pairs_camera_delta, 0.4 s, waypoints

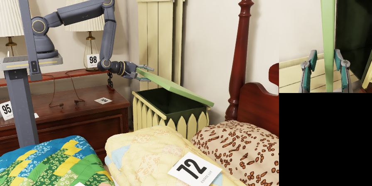R 45 -89 1220, 88 15 45, -27 94 20, 41. Camera 1218, -2 -94 -33

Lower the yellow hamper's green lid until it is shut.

position x=-27 y=+66 z=+10 rotation rx=+4.3 ry=+3.4 rz=-9.2 grip=-1
